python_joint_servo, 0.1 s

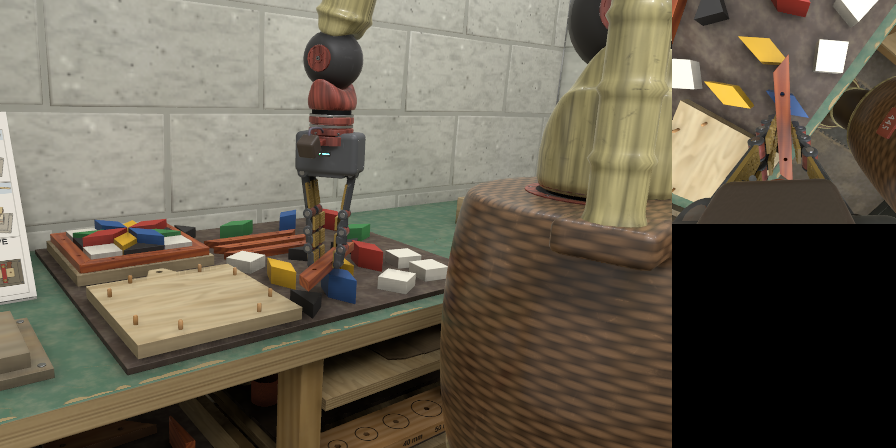R joints -12 4 45 115 -2 16 79, 412 73 946, -1 -1 -100, -91 -41 1, 21. Torso joints 343. Base. Camera -138 673 1186, 65 -73 -23, -74 -67 5
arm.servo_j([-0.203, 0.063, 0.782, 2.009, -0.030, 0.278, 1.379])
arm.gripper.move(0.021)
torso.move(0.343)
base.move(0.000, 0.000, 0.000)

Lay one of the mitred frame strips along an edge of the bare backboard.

arm.servo_j([-0.338, 0.092, 0.767, 1.974, 0.029, 0.291, 1.641])
arm.gripper.move(0.012)
